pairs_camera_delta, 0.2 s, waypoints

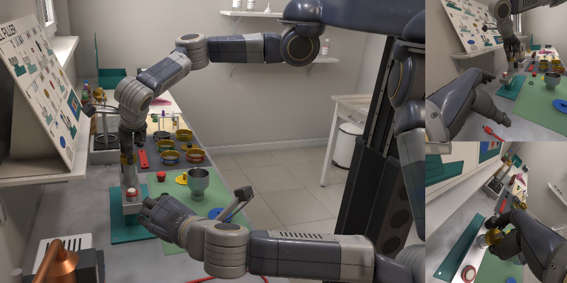R -235 41 931, -5 91 40, -30 -40 87, 36, tips 11 21 124, 24 71 125, 6 72 126, -10 42 56, -22 41 51. L -81 168 713, -10 40 91, 79 58 -17, 96, tips 15 12 123, 21 -106 124, 4 -106 125, -12 -107 122, -28 -104 102. Base. Camera 619, 5 -91 -40

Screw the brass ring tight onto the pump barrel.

R: position x=+0 y=+0 z=+1 rotation rx=-0.9 ry=+17.8 rz=+7.2 grip=-15 thumb thumb_x=+10 thumb_y=+43 thumb_z=-18 index index_x=-3 index_y=-22 index_z=-7 middle middle_x=-1 middle_y=-22 middle_z=-9 ring ring_x=+0 ring_y=+0 ring_z=+0 little little_x=+1 little_y=-1 little_z=+0 | L: position x=+0 y=+0 z=+0 | base forward=+0 left=+0 turn_left=+0.0
